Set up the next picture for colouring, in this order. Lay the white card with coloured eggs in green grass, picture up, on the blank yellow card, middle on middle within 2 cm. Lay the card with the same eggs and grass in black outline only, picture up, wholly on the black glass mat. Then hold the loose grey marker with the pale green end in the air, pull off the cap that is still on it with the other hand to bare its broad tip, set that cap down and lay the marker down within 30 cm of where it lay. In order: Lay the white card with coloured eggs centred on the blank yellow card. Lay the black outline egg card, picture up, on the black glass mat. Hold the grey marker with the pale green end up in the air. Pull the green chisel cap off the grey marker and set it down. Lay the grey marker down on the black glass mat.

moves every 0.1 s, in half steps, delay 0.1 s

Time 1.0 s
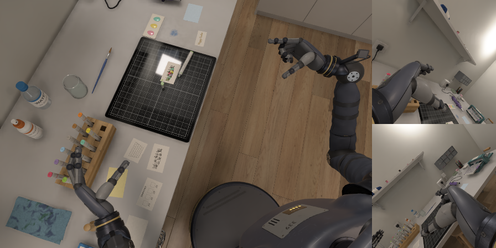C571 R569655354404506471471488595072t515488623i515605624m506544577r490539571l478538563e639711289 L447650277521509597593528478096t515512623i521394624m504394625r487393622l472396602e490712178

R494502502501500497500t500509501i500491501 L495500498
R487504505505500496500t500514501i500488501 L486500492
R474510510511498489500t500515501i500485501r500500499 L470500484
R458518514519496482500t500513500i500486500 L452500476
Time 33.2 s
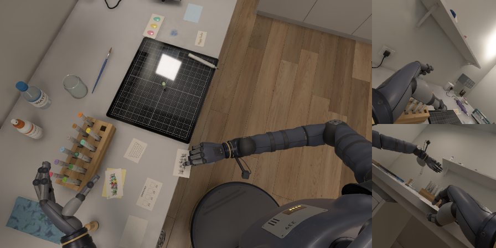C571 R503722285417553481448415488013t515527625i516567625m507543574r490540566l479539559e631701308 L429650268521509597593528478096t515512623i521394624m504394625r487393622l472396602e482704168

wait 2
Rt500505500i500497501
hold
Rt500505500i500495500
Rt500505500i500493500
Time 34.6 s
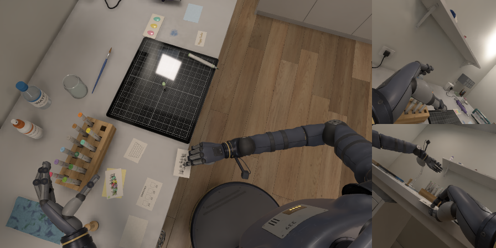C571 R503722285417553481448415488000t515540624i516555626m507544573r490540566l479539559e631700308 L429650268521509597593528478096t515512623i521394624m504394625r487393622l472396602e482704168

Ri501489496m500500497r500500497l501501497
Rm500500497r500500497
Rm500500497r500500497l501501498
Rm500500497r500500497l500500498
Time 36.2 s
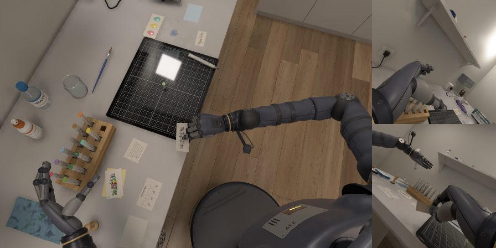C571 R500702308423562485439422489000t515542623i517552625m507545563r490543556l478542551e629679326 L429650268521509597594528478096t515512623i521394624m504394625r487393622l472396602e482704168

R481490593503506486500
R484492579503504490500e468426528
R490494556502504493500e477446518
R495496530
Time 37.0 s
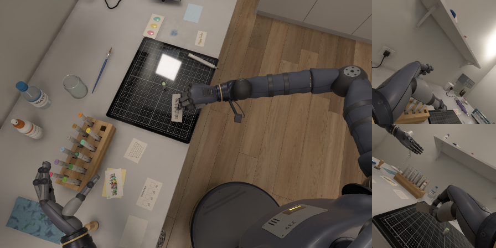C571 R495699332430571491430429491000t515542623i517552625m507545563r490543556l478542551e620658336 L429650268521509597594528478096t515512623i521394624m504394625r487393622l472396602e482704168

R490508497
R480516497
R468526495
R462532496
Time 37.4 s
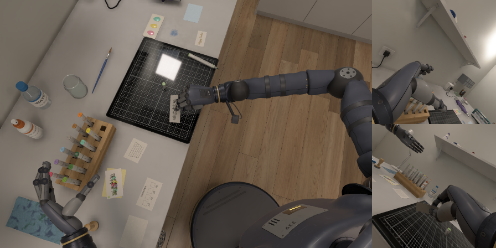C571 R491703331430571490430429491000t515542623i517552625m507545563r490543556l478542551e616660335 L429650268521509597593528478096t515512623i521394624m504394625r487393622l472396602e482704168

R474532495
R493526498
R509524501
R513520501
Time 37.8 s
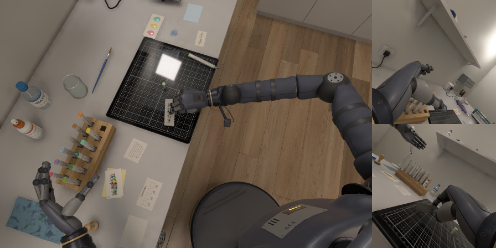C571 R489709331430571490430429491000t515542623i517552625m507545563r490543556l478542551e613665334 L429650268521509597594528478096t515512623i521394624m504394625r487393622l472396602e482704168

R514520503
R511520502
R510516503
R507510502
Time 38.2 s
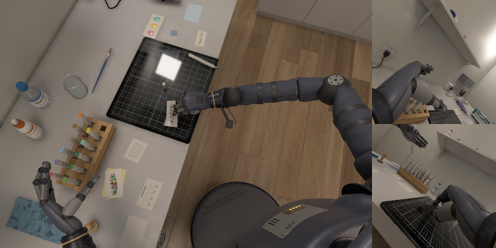C571 R491713331430571491430429491000t515542623i517552625m507545563r490543556l478542551e614667333 L429650268521509597594528478096t515512623i521394624m504394625r487393622l472396602e482704168

hold
hold
hold
Rt501504499i501496499
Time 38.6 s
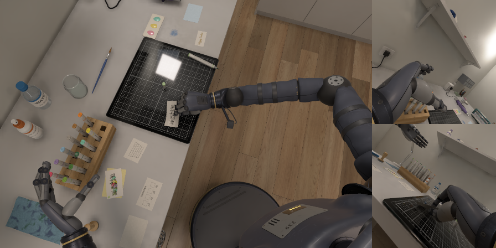C571 R492714331430571491430429491000t515542623i517552625m507545563r490543556l478542551e614667333 L429650268521509597594528478096t515512623i521394624m504394625r487393622l472396602e482704168

Rt500501500i500499500
Rt500498500i500501500
Rt500497500i500502500
Rt500496500i499504500
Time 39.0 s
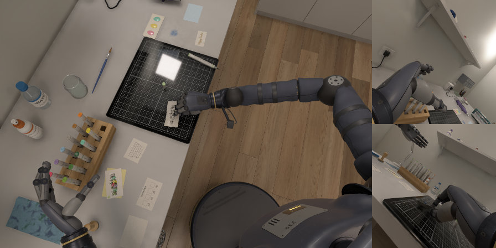C571 R492714331430571491430429491000t515539623i516554625m507545563r490543556l478542551e614667333 L429650268521509597594528478096t515512623i521394624m504394625r487393622l472396602e482704168

Rt500491500i499510499m500500502r500499502l500499501
R500500500t500491501i499510500m500497504r500500504l500498505
Rt500493501i499508500m500499507r500499504l501498505
Rt500496501m500500504r500497504l501498504
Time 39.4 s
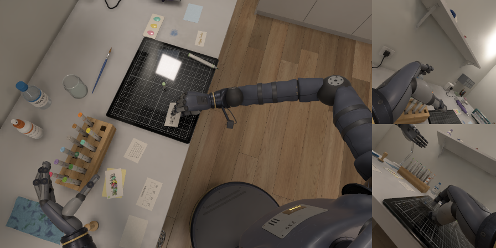C571 R492714331430571491430429491009t515530624i515564625m507543567r490542560l478539555e614667333 L429650268521509597594528478096t515512623i521394624m504394625r487393622l472396602e482704168

Rm500500502r500498504l500500504
Rm499500502r500499505
Rt500499500l500500503
Rm500500502
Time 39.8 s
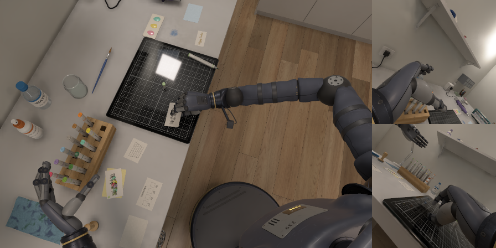C571 R492714331430571491430429491012t515528625i515566625m506543570r490540565l478539559e614667333 L429650268521509597594528478096t515512623i521394624m504394625r487393622l472396602e482704168

Rm500500502
Rm500500502
Rm500500502
hold
R504500500m500501502
R513500501
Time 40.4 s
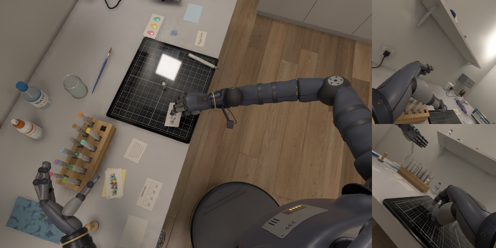C571 R492714331430571491430429491012t515528625i515566625m506543573r490540566l478539560e615667333 L429650268521509597594528478096t515512623i521394624m504394625r487393622l472396602e482704168

R529500504
R543498507
R543496507
R534494504
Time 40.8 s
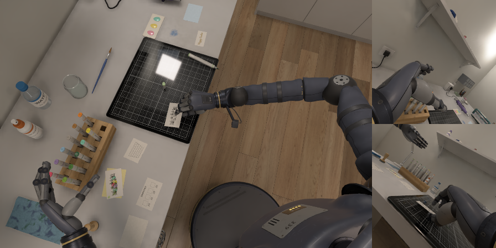C571 R499713332430571491430429491012t515528625i515566625m506544574r490540566l478539560e622666333 L429650268521509597593528478096t515512623i521394624m504394625r487393622l472396602e482704168

R520496501
hold
hold
hold
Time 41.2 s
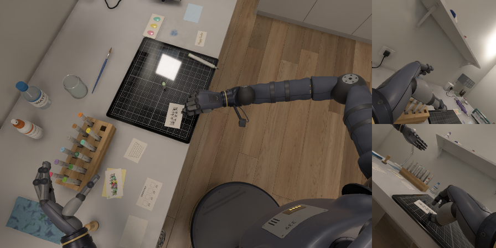C571 R502713332430571491430429491012t515528625i515566625m506544574r490540566l478539560e624665333 L429650268521509597594528478096t515512623i521394624m504394625r487393622l472396602e482704168

R500496500 L500496500
R500484500e498482501 L500484500e500484500
R501468502e500466500 L500468500e502466499
R500454500e500454500 L502454499e500456500
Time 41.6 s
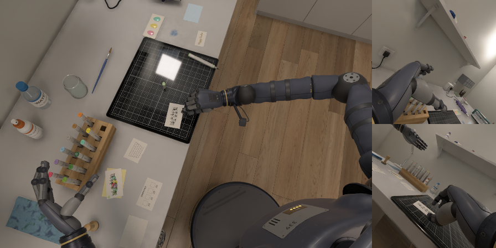C571 R502709333430571491430429491012t515528625i515566625m506544574r490540566l478539560e624661334 L429646268521509597593528478096t515512623i521394624m504394625r487393622l472396602e482700168

R502446499e503450501 L502446499e494454502
R500448500e503452501 L500448500e494454502
R500454500e500456500 L500456500e500456500
R499458498e498458501 L500460500e502458499
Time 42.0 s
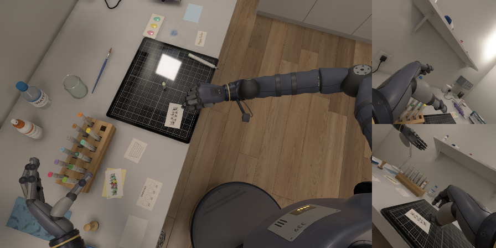C571 R502698333430571491430429491012t515528625i515566625m506544574r490540566l478539560e625651334 L429636268521509597594528478096t515512623i521394624m504394625r487393622l472396602e481691168

R500458500e498458501 L500458500e500458500
R500462500e497460499 L500462500e502460499
R500474500e497468497 L500474500e509464496
Re497488497 L500490500
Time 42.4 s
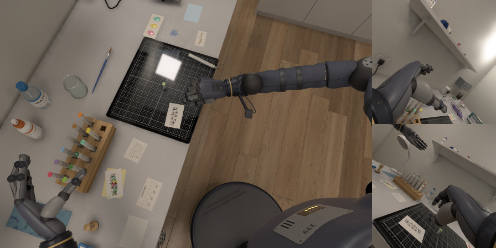C571 R502690333430571491430429491012t515528625i515566625m506544574r490540566l478539560e624643334 L429628268521509597593528478096t515512623i521394624m504394625r487393622l472396602e482682168

hold
L500500500
hold
hold
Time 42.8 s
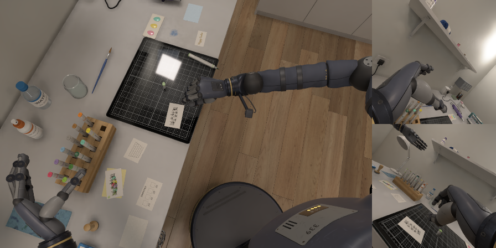C571 R502690333430571491430429491012t515528625i515566625m506544574r490540566l478539560e624643333 L429628268521509597594528478096t515512623i521394624m504394625r487393622l472396602e482681168

Ri500501501
Rt500495501i499507502
Rt500482502i499520502
Rt500470500i500530499
Rt501469498i501530496
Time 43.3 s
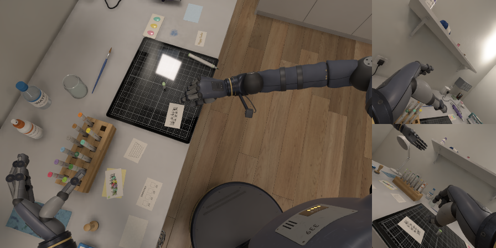C571 R502690333430571491430429491040t515510626i514587627m506544574r490540566l478539560e624643333 L429628268521509597594528478096t515512623i521394624m504394625r487393622l472396602e482681168

Rt500477496
hold
hold
Rt500499500
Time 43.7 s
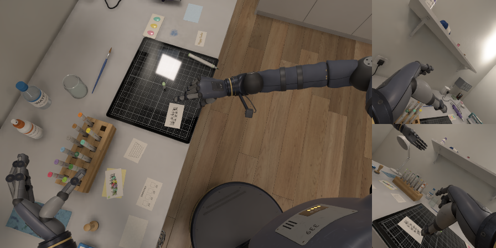C571 R502690333430571491430429491072t515488623i515605624m506544574r490540566l478539560e624643333 L429628268521509597593528478096t515512623i521394624m504394625r487393622l472396602e482681168

hold
hold
Li499500500m500505500r500501500
Li497500500m500529496r500518501l500505503
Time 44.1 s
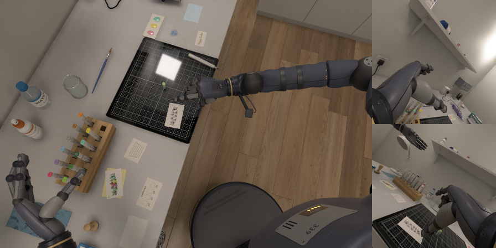C571 R502690333430571491430429491072t515488623i515605623m506544574r490540566l478539560e624643333 L429628268521509597593528478096t515512623i521394624m504395625r487393622l472396602e482681168

Li496500500m501553477r501547490l503533506
Li495500500m502551460r502562461l507560489
Lm502529456r502542450l507556459
Lr501516459l502527455
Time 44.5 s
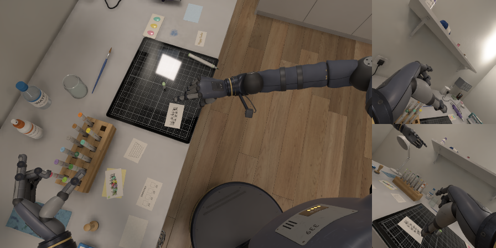C571 R502690333430571491430429491071t515488623i515605623m506544574r490540566l478539560e624643333 L429628268521509597594528478072t515512623i515395624m506454586r489458586l478457590e482681168

Lm500501490l501505474
Lm500501497l500499493
Lr501500498l501500498
Ll501500498
Lr500500499l501500498
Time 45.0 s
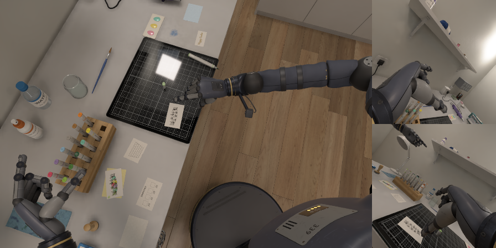C571 R502690333430571491430429491071t515488623i515605623m506544574r490540566l478539560e624643333 L429628268521509597594528478072t515512623i515395624m506457574r490460567l479462562e482681168

Ll500500498
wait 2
Ll500499499
Rt500501500i500497501 Lt500498500i500504501
R501498502499502496500t500510501i500484500 L503502501501500502500t500490502i500516502
R502498506499506492500t500512501i500482496 L506504504500500504500t500487501i500517501
R503498514497512486500t500513499i500485491 L514510509499498509500t500486500i500513500
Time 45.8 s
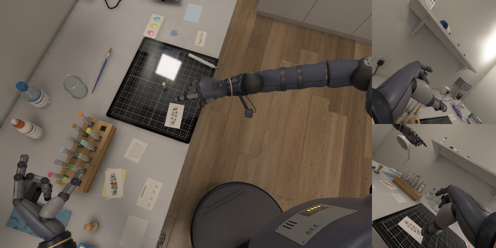C571 R502690333431572491428431492059t515494624i515594624m506544574r490540566l478539560e624642334 L429628268521509597593529478060t515506624i515406626m506457574r490460566l478461560e483682168

R504496522495518481500t500511493i501487484 L522514513500498515500t500489500i500511500
R506494526495520476500t500512486i501489488 L526518516500496517500t500488500i500513500
R506496526494522474500t501511484i501490493 L526520518500496517500t500486500i500512500
R506496528494524472500t501512489i501492499 L527520520501496519500t500488500i500511500
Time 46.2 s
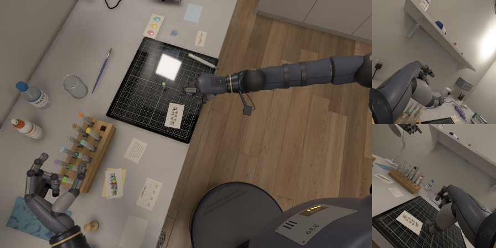C571 R503690338442581497419442504033t516511614i516575608m506544574r490540566l478539560e625637335 L434631271517511598590538480035t515490624i515422625m506457574r490460566l478461560e488684169

R506496528494524472500t501512495 L529522519501498519500t500490500i500505500
R505496528495524472500t499501500i500499500 L528522517499498520500t500502500i500502500
R505496528495524472500t500498500i500499500 L526522518499496520500t500492499i501511498m500500499r500500499l501500499
R505494528494524472500t500501500 L526522518501496519500t500496500i500502500m500499500r501500500l501500500
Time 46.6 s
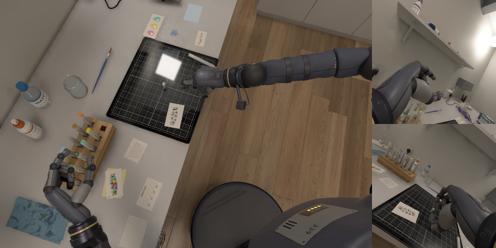C571 R505690344460592502411461522021t516520607i517570608m506544574r490540566l478539560e622630337 L439636275513513598584551482023t515481624i515429625m506457574r490460566l478461560e493686169

R505496530494524472500t501504499 L529520519501498519500r500500501
R505498528494524472500t501505500 L529520519499498520500t500499500m500500501r500500501
R505498528493524471500t500501499i500498499 L526522518501498519500
R505496528494524472500i500500499 L526522518501496519500
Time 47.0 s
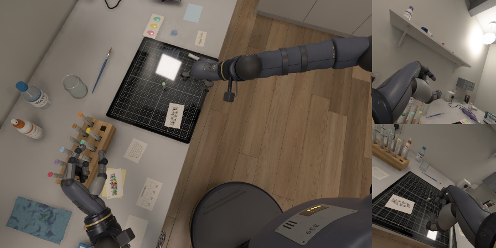C571 R507689350480598502410481540018t517524607i517569608m506544574r490540566l478539560e614622338 L445641280509515599576563484017t515476624i515431625m506456574r490460566l479461560e495686167

R505496530494524474500t500500499i500499499 L526522518499496520500
R506502528495526481500t500503499i500497499m500500498r500500499l501501498 L529520519498498518500
R506504526496528489500t501506499i501495499m500500497r500500497l501500497 L529522519500498517500
R507506523497532499500t500500501i500501501m500500499r500500499l501500500 L529522519501496519500
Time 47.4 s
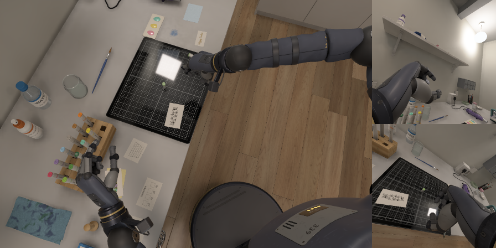C571 R509689356497600499418498557015t517525605i517566607m506544573r490540565l479539559e608618338 L451645283504516599567573486016t515475624i515431625m506456575r490460566l479461560e497687167

R509510522498534505500t500499501m500500502r500500502l500500502 L526522518499496520500
R508512520499536509500r500500502l500500502 L526520518499498520500
R508512520499536509500 L529520519501498519500
R507512519497534510500 L529522519501498519500
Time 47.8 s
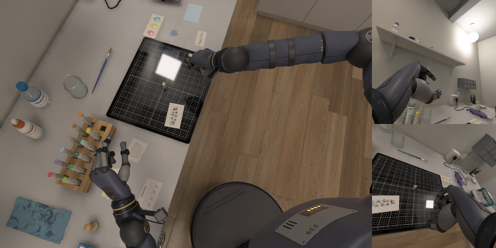C571 R511691361493600499436496576015t517525606i517568608m506544574r490540566l479539560e608622337 L457650287499516599556582487016t515475624i515431625m506456575r490460566l479461560e497687167

R507512519497536510500 L526522518501498519500
R510512520499536509500 L526520518499496520500
R507512519499536509500 L527522520499496520500
R507514519497536510500 L529522519501498519500
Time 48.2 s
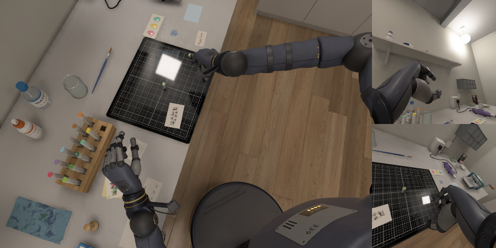C571 R512694366486599500458494591016t517525606i517568608m506544574r490540566l479539560e607626337 L462655291494515599544589489016t515475624i515431625m506456575r490460566l479461560e498688168

R507512519497534510500 L526522518501498519500
R507512519499534509500 L526520518501496519500
R507512519499536509500 L526520518499496520500
R509514518497536510500 L528522517498498518500
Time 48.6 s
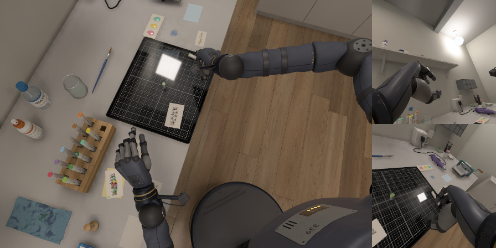C571 R513697370479598503484493598016t517525606i517568608m506544574r490540566l479539560e605630336 L468660296489514598531595490016t515475624i515431625m506456575r490460566l479461560e498689171

R507512519497536510500 L529522519498498518500
R507512519497536510500 L527522520501498519500
R507512519499536509500 L526522518501498519500
R507512519499534509500 L526522518501496519500
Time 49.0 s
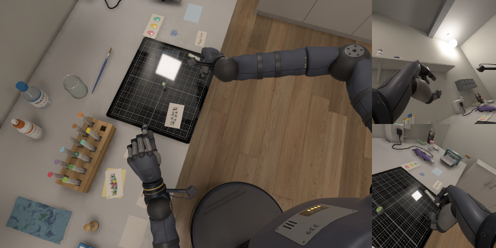C571 R515699374473596508512495599016t517525606i517568608m506544574r490540566l479539560e602634335 L474664300485512598517598490016t515475624i515431625m506456575r490460566l479461560e498690173

R507514517497534510500 L526520518500496517500
R508512520497536510500 L520516514499498513500
R508512520498534507500 L512510508499500509500
R510520526498528507500 L506506504500500504500
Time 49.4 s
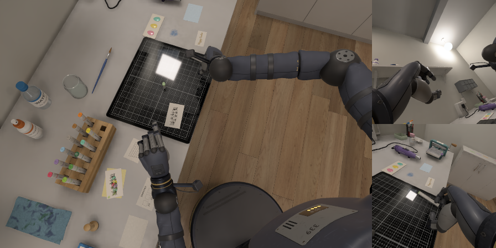C571 R516702379469594514537498593016t517525606i517568608m506544574r490540566l479539560e598637333 L478668303482510598506599491016t515475624i515431625m506456575r490460566l479461560e500692176

R511526534498520505500
R516532545499510503500
R517536549
R514530542
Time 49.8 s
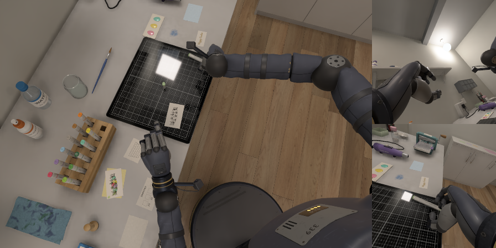C571 R519708387469593517549501587016t517525606i517568608m506544574r490540566l479539560e595641331 L479669303482510598505599490016t515475624i515431625m506456575r490460566l479461560e500692176

R509520529
R505510513
hold
hold
